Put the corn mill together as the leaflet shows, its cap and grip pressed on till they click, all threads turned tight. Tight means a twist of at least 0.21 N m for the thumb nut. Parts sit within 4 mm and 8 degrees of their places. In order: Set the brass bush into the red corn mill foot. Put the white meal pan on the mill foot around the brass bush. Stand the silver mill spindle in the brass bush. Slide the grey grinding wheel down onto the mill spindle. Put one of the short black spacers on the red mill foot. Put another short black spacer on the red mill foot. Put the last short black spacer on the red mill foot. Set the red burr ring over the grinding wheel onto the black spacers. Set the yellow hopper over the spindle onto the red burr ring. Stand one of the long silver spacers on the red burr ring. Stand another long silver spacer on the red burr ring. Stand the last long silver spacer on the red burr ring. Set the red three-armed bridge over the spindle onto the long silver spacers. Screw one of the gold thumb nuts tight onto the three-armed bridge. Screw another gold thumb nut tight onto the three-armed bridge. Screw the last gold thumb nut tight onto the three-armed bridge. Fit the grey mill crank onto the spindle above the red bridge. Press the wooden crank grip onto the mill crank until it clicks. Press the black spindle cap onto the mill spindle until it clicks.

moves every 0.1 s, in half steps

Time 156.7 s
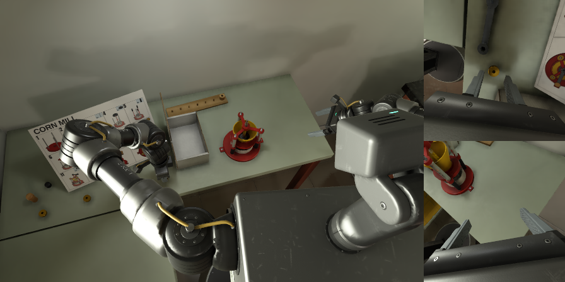C560 R616751418444579527543500590108e690666356 L461772367500600500473500596044e427659340

hold
hold
L500500500
hold
hold
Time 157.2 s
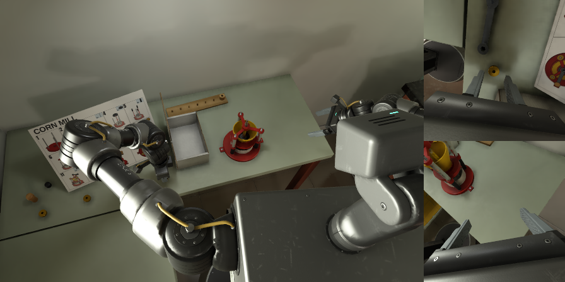C560 R616751418444579527543500590108e690666356 L461772367500600500473500596044e427659340

hold
L500516500e501518496
L500532498e503534493
L499540496e505538493
L500532498
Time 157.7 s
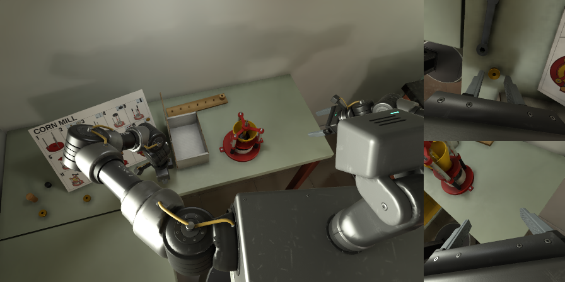C560 R616751418444579527543500590108e690666356 L462777367500600500473500596044e428664339

L500528500
L502524500
L502516500
L500506500
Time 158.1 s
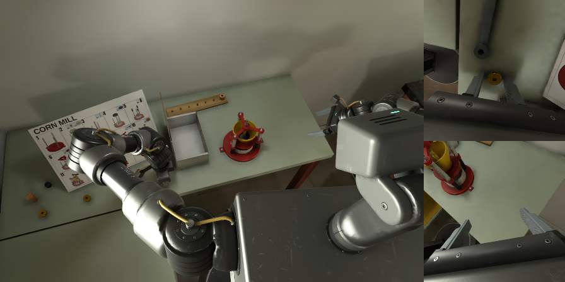C560 R616751418444579527543500590108e690666356 L462781367500600500473500596044e429667339

hold
L500500500500498500472
hold
L500500500500500500500
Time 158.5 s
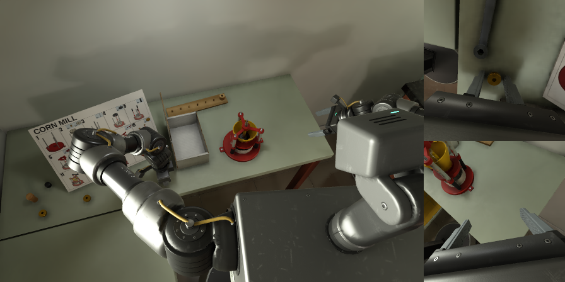C560 R616751418444579527543500590108e690666356 L462782367500600500472500596034e429667339

hold
hold
hold
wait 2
L497472492
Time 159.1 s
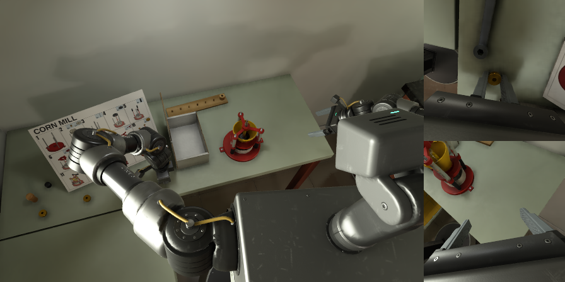C560 R616751418444579527543500590108e690666356 L461782367500600500473500596027e429667339

L489444483
L481422470
L475418455
L477418439
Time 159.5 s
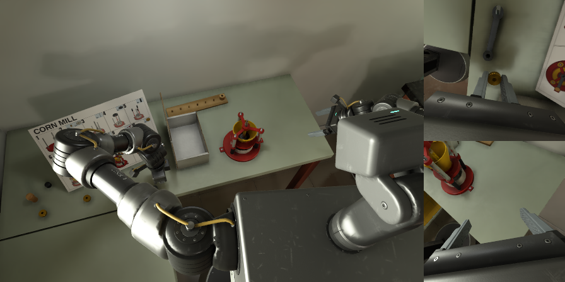C560 R616751418444579527543500590108e690666356 L458769362500600500473500596027e422659333

L483424428e452450438
L503442427e467466452
L528464433e487486478
L561476446e506496515
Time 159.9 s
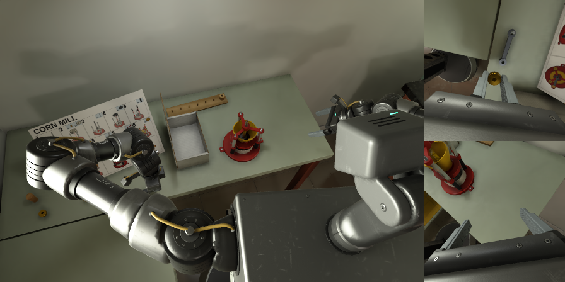C560 R616751418444579527543500590108e690666356 L457758350500600500473500596027e415653324

L585480461
L605478484
L612474503500502500500
L613468526
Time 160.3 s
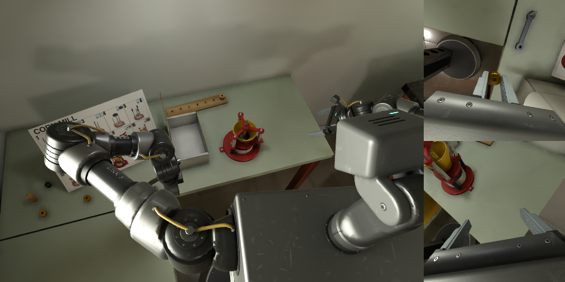C560 R616751418444579527543500590108e690666356 L474754344500600500473500596027e424653337

L609466538500504500500e599480608
L605466551
L602468562500506500500
L601470568500506498500
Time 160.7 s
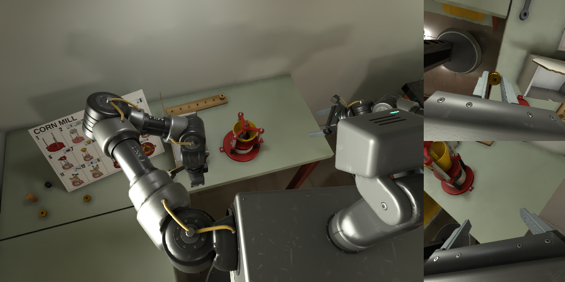C560 R616751418444579527543500590108e690666356 L497747353500600500476500597027e443650356

L598474570500508498500
L594478575500508500500
L592480577500510500500e598482546
L593480579500510500500e595480540
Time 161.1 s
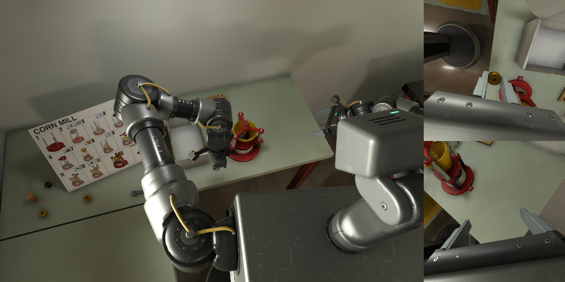C560 R616751418444579527543500590108e690666356 L513743365500600500480500598027e461646366

L595480581502512498500e594480534
L593482579502510500500
L593480583502510500500
L593482581500510500500
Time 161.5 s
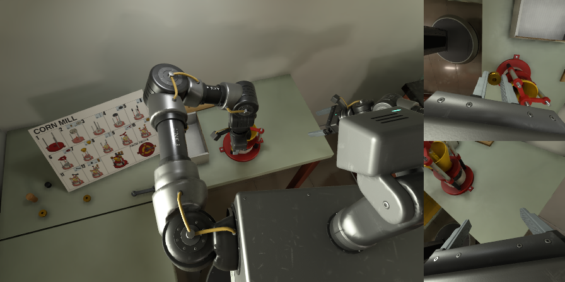C560 R616751418444579527543500590108e690666356 L533739382500600500488500599027e480643372

L591478581500512500500
L591478579502510500500
L586478574502510500500
L570478560502508500500
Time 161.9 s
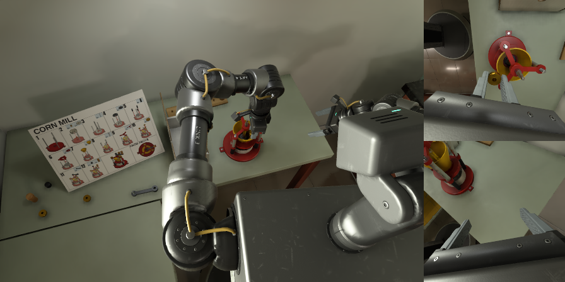C560 R616751418444579527543500590108e690666356 L549735396500600499494501600027e501641374

L552480547502506500500
L533502531
L521522521502502498500
L509526509
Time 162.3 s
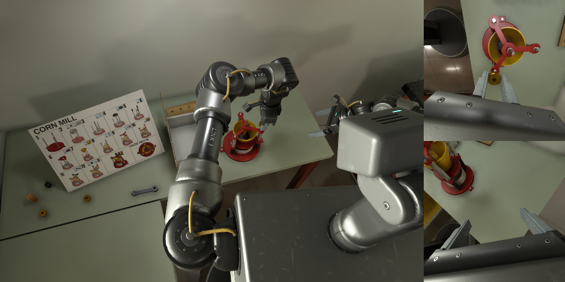C560 R617751418444579527543500590108e690666356 L559734404500600500498500600027e512642373

L503512504
hold
hold
hold
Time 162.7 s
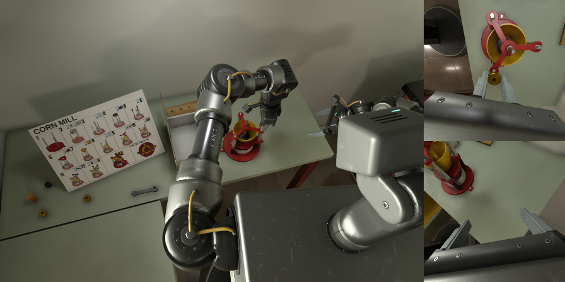C560 R616751418444579527543500590108e690666356 L559736405501600500498500600027e513643373

hold
hold
L500510500
L500518500
L500518498
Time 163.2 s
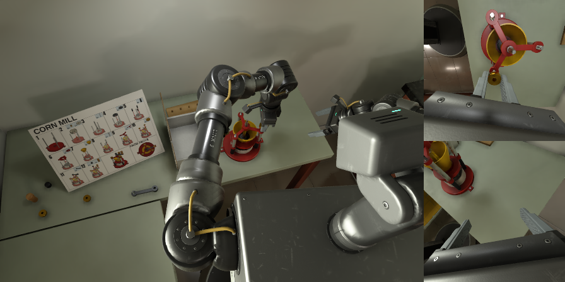C560 R616751418444579527543500590108e690666356 L559738405501600500498500600027e513644372

L500510498500500502500
L500506498
L500506500
L500512500
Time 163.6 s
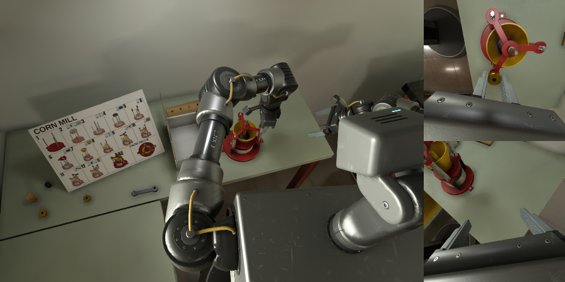C560 R616751418444579527543500590108e690666356 L559740405500600500498500600027e514646372

L500516500
L500512500
hold
hold
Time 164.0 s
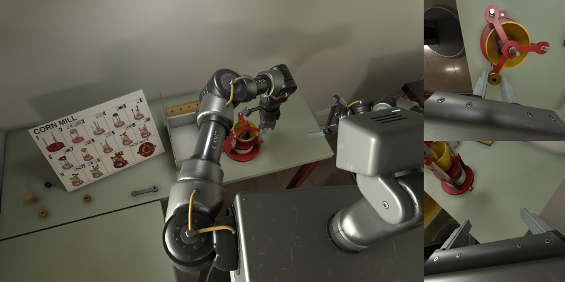C560 R616751418444579527543500590108e690666356 L559742405500600500498500600027e514647372

L500502500500544500500e506482499
L500502498498588500500
L500502498500618500500
L500502498500620500500e506480499
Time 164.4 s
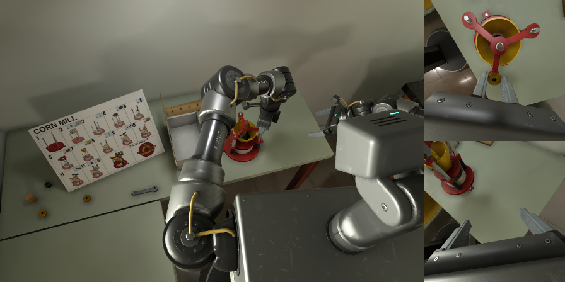C560 R616751418444579527543500590108e690666356 L559742405500600500542500591027e516643372

L500502498498618500500e506494499
L500502498500618500500e502498500
Re500502500 L500502498500618500500e502500500
L500502498500618500500e500500500
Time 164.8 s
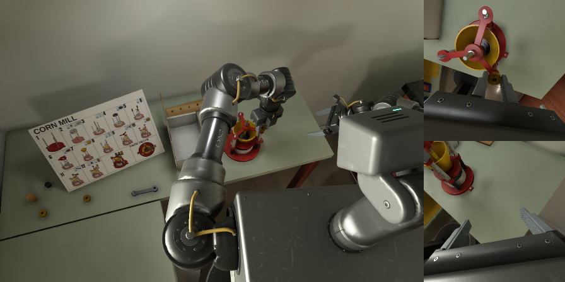C560 R616750418444579527543500590108e690665356 L559742405500600500594500534027e516641372

L500502498500620500500e498502500
L500502498500620502500e498508502
L498502498500620502500e500506498
L498502498500618500500e498500500
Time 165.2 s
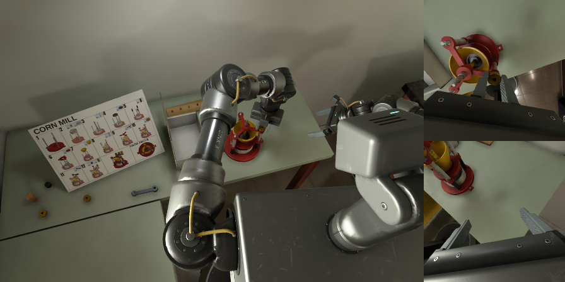C560 R616751418444579527543500590108e690666356 L559742405500600500594500466027e516642372

Re500500500 L498502498500620500500e500500500
L498502498498620500500e500506498
L498502498500618502500e500504500
L498502500500618502500e502500502
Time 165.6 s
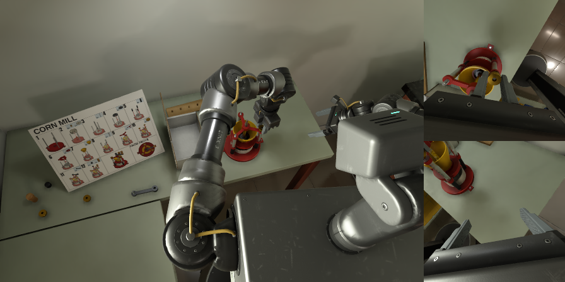C560 R617751418444579527543500590108e690666356 L559742405500600500533500406027e516642372

L498502500500620500500e500500500
L498502500500620500500e500500500
L498502500500620500500e502496500
L498502500500612502500
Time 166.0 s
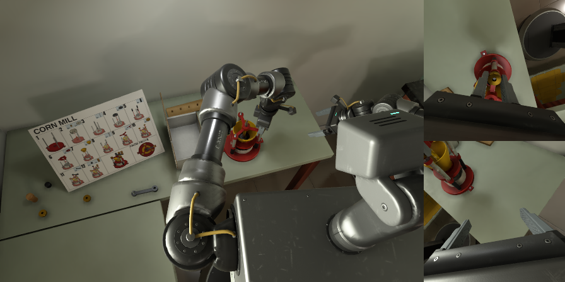C560 R616751418444579527543500590108e690666356 L559742405501600500456500410027e516641372

L498502500500574502500
L498502500500534500500
hold
hold
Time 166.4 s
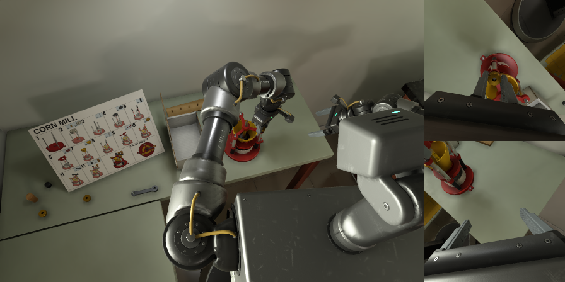C560 R617751418444579527543500590108e690666356 L559742405500600500429500430027e517640372

hold
L500500500500500500500
hold
hold
hold
L500500500500500500500
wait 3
L500500500500500500510
L500500500500500500508
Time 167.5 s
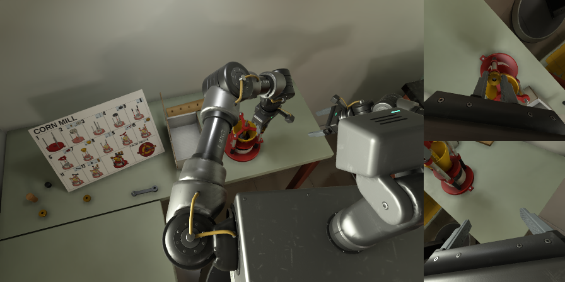C560 R616751418444579527543500590108e690666356 L559742405500600500429500430027e517640372

hold
hold
L498500500500488500500
L498500498500448500500
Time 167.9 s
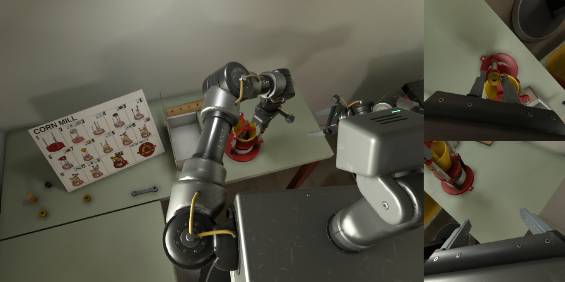C560 R616751418444579527543500590108e690666356 L559742405500600500430500429035e517640372

L498500498500406500500
L500500498500382500500
L500500500500380500500
L500500500500380500500
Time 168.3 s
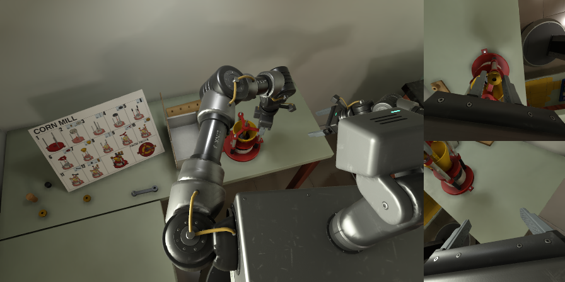C560 R616751418444579527543500590108e690666356 L559742405500600500481500402035e515645372

L500500500500376500500
L500500498500376500500
L500500500500378500500e498518500
L500500500500378500500e502502500
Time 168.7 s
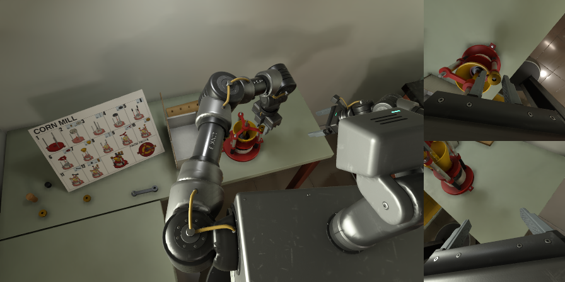C560 R616751418444579527543500590108e690666356 L559742405500600500566500425035e513650372

L500500500500378500500e502498500
L500498498500380500500e502496502
L500500498500378500500e502500502
L500498500500376500500e500504500
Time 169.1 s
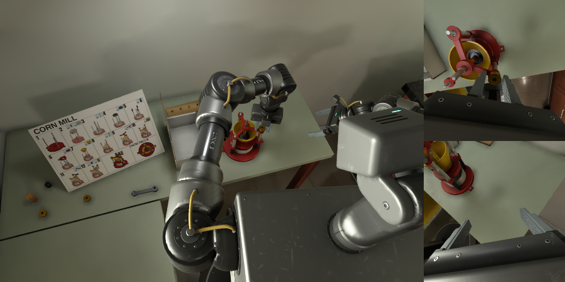C560 R617751418444579527543500590108e690666356 L559742405500600500600500495035e514649372

L500500500500376500500e500506500
L498500500500376500500e500498500
L500500500500378500500e502494500
L500500500500378500500e502496500
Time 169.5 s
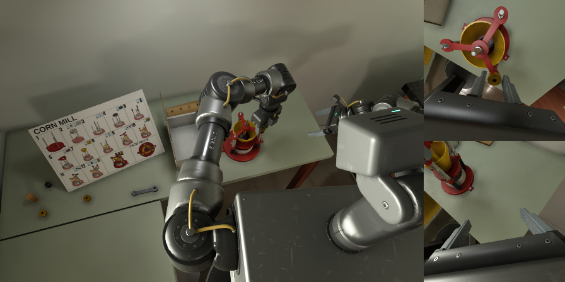C560 R616751418444579527543500590108e690666356 L559742405500600500572500569035e514649372

L500500498500378500500e500500500
L500498500500376500500e500500500
L500500500500376500500e500504500
L500500500500378500500e500504500
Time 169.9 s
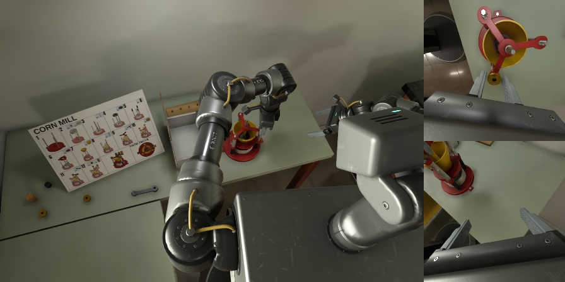C560 R616751418444579527543500590108e690666356 L559742405500600500499500600035e514650372

L500500498500380500500e500496500
L500498500500378500500
L500500498500378500500e500502500
L498502498500378500500e500498500
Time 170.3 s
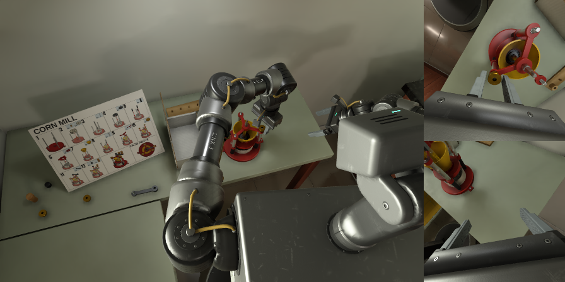C560 R617751418444579527543500590108e690666356 L559742405500600500428500569035e514651372

L498500500500388500500
L500498500500428500500
L500500500500466500500
hold
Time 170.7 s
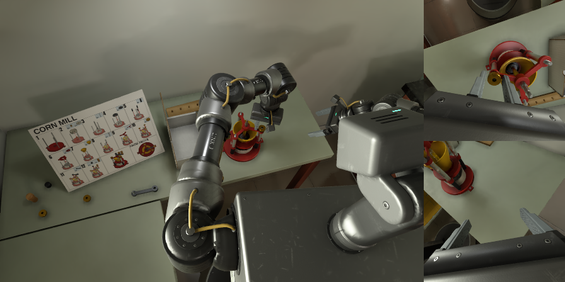C560 R616751418444579527543500590108e690666356 L559742405500600500403500523035e514651372

hold
L500500498500502500481
hold
hold
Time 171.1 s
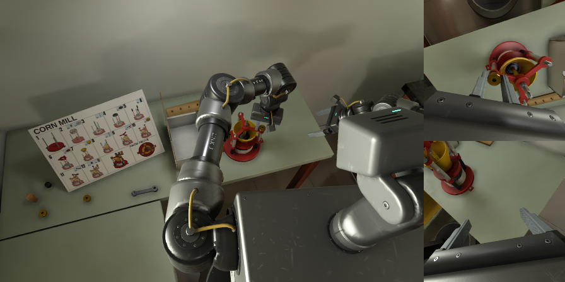C560 R616751418444579527543500590108e690666356 L559742405500600500403500523027e513651372

hold
hold
L500500500500528500500
L500500500500572500500
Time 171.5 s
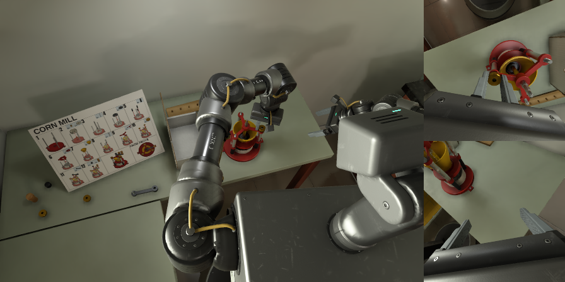C560 R616751418444579527543500590108e690666356 L559742405500600500406500534026e514651372

L500500500500606500500e506468499
L500500500500618500500
L500500500500622500500
L500498500500620500500
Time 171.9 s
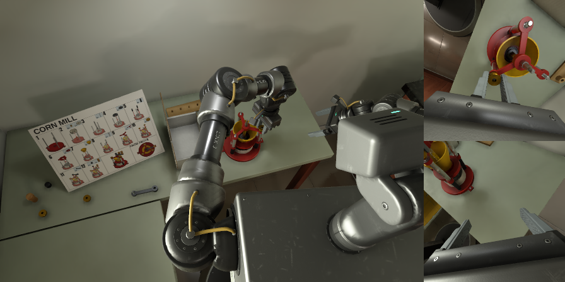C560 R616751418444579527543500590108e690666356 L559742405500600500456500590026e515645372

L500498500500622500500
L500498500500620500500e508482499
L500498500500622500500e504492501
L500498498500622500500e500498500
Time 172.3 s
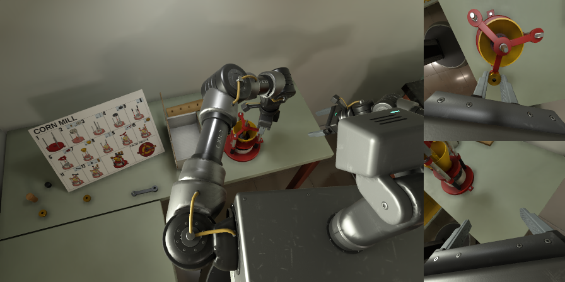C560 R617751418444579527543500590108e690666356 L559742405500600500534500594025e516642372

L500500498500620500500e500502500
L500500498500620500500e502498500
L500500498500622500500e500502500
L500500498500622500500e498504502
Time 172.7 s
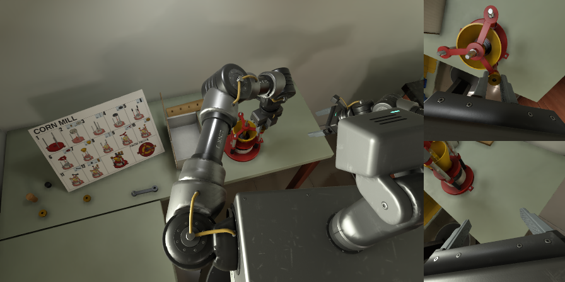C560 R616751418444579527543500590108e690666356 L559742405500600500591500541025e516642372

L500500498500620500500e498502502
L500500498500620500500e500500502
L500500498500620500500e502498500
L500500498500620500500e500500502
